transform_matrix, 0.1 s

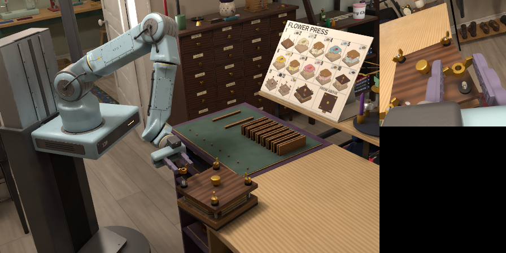R 606 -213 141, 81 -56 -17, -57 -82 -6, 37. Base. Camera 1143 -1207 788, -42 80 -42, 90 42 -10
matrix: 0.108 -0.573 0.812 0.606 -0.142 -0.818 -0.558 -0.213 0.984 -0.055 -0.170 0.141; gripper: 0.037
base: 0.000 0.000 0.000

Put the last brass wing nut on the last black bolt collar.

matrix: 0.081 -0.575 0.814 0.600 -0.132 -0.816 -0.563 -0.214 0.988 -0.062 -0.142 0.125; gripper: 0.028
